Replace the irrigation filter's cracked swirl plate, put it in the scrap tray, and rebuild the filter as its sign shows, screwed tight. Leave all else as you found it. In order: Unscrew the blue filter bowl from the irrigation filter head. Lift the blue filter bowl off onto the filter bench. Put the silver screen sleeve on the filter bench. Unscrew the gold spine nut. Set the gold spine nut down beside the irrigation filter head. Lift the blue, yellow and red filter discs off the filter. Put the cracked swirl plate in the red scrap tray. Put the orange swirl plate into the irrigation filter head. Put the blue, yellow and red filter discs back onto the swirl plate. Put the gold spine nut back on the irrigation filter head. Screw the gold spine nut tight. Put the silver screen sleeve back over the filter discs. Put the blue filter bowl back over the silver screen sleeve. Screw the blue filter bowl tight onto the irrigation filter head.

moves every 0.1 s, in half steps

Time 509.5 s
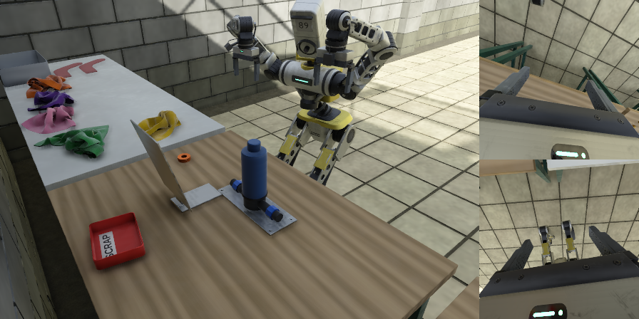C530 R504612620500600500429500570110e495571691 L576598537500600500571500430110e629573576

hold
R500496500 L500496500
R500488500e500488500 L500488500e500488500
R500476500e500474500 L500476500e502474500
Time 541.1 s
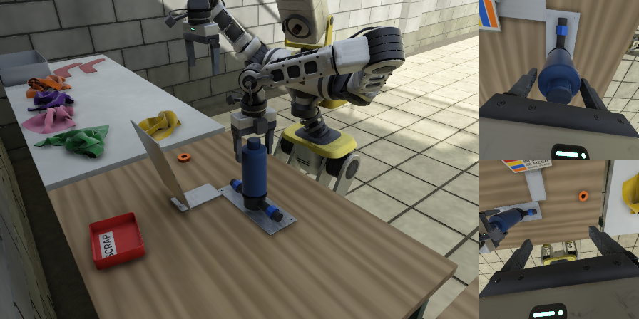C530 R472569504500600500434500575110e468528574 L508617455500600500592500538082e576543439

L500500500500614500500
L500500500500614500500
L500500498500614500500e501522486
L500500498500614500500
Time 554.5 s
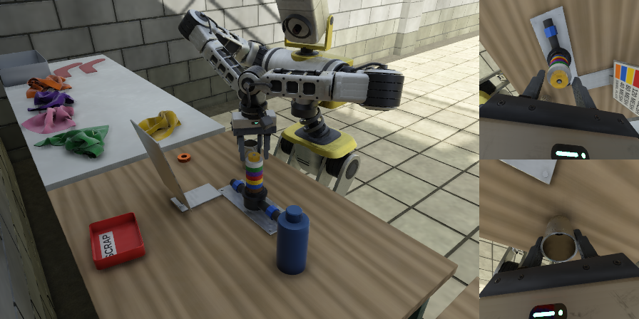C530 R506644510500600500405500530057e462546549 L508618455500600500401500490054e575562430

L500496500500500500460
L500496500500500500460
L498498500500500500460
L500500500500500500490
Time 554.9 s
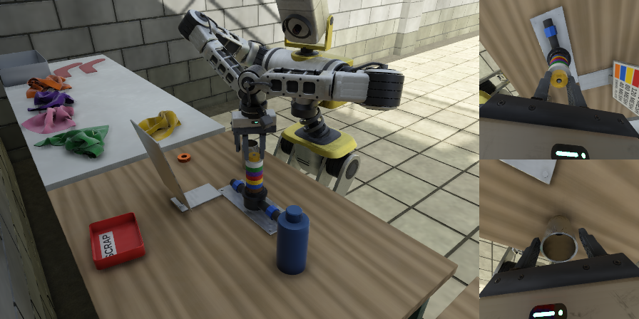C530 R505644510500600500405500530083e462546549 L508617455500600500401500490031e575562430

L500500500500492500490
L500500500500454500490e502490502
L500500500500412500500
L500500500500392500500e501484506
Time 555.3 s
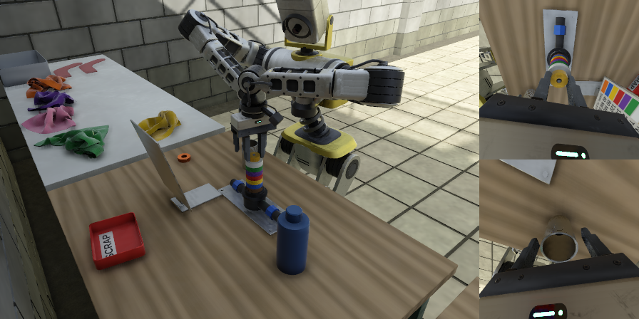C530 R506644510500600500405500530083e462546549 L508617455500600500415500448031e575560431

L500500500500390500500
L500500500500390500500e501482506
L500500500500390500500
L500500500500390500500
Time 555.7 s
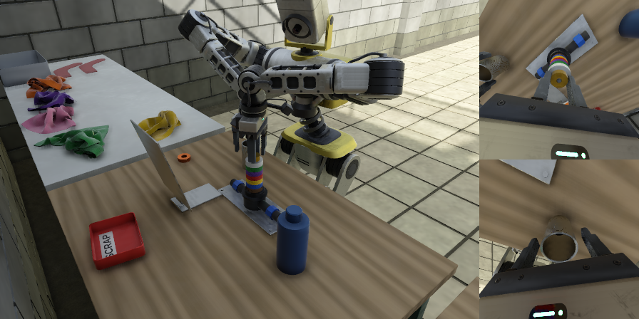C530 R506644510500600500405500530083e462546549 L508617455500600500471500404031e576557432

L500500500500390500500e503480508
L500500500500390500500
L500500500500390500500
L500500498500390500500e501480510
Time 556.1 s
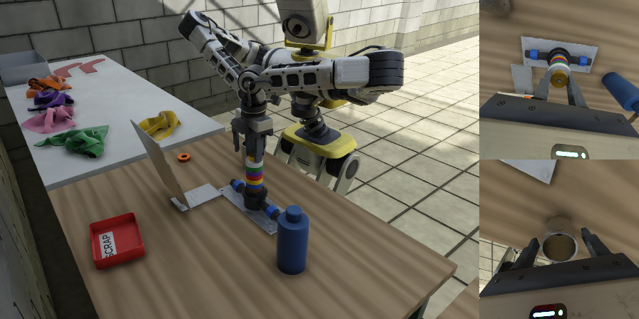C530 R506644510500600500405500530083e462546549 L508617455500600500560500420031e576553434

L500500500500390500500
L500500498500390500500e501478510
L500500500500390500500
L500500498500390500500e501476514
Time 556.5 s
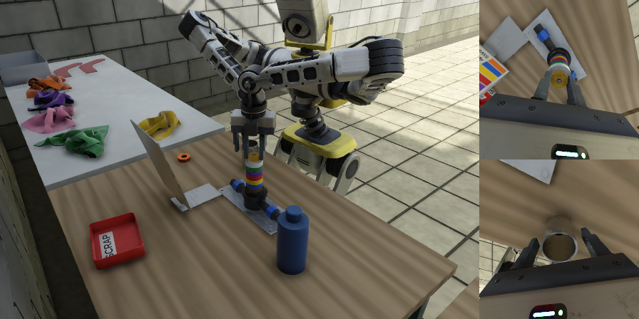C530 R506644510500600500405500530083e462546549 L508617455500600500600500490031e576548436

L500500498500390500500
L500500498500390500500
L500500498500398500500e498476516
L500500498500436500500
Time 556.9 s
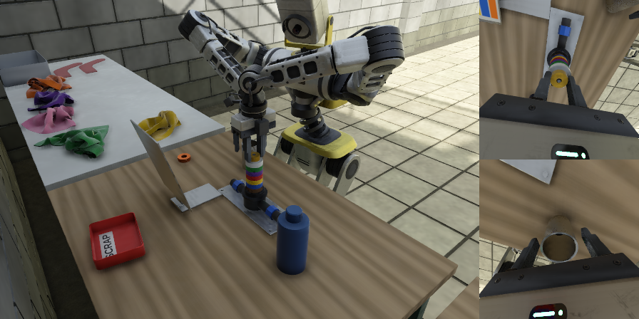C530 R506644510500600500405500530083e462546549 L508617455500600500579500562031e575543439

L500500498500476500500
hold
hold
L500500498500502500511
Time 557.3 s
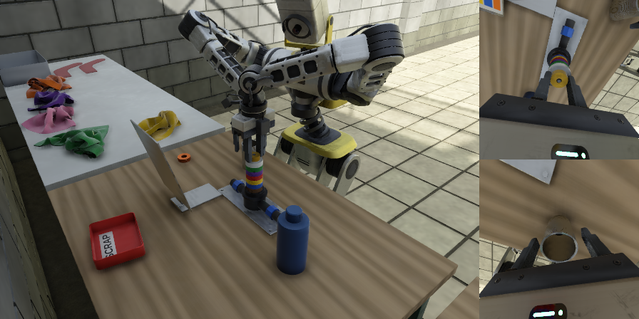C530 R505644510500600500405500530083e462546549 L508617455500600500575500566034e575542440

L500500498500512500500
L500500500500550500500
L500500502500590500500
L500500500500608500500e501522486
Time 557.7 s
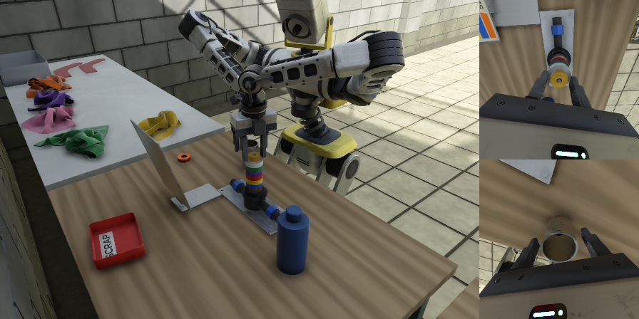C530 R506644510500600500405500530083e462546549 L508617455500600500597500525042e576545438

L500500500500610500500
L500500500500610500500
L500500500500612500500e501520488
L500500500500612500500
